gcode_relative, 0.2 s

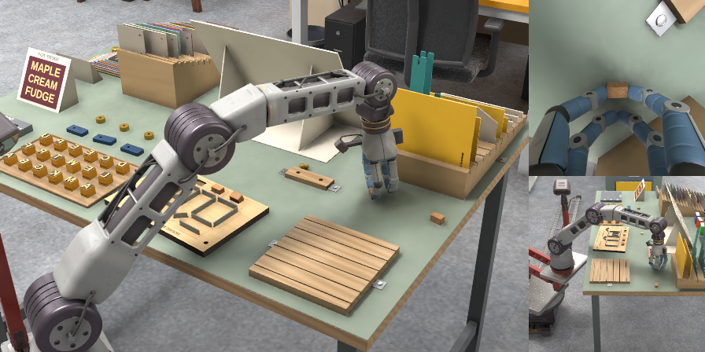R 1018 -52 864, 12 -6 -99, 37 93 -1, 23, tips 18 -18 146, 18 20 146, -18 6 146, -18 -6 146. Base. Camera 124 -1143 1758, 41 74 -53, 87 -50 -3

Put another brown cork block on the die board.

G91 G1 X0.0 Y0.0 Z4.0 A0.0 B0.0 C0.0 S8.4
M100 (thumb) 0.0 -4.9 1.1
M100 (index) 0.0 5.8 1.6
M100 (middle) 0.0 2.1 2.1
M100 (ring) 0.0 -2.1 2.1
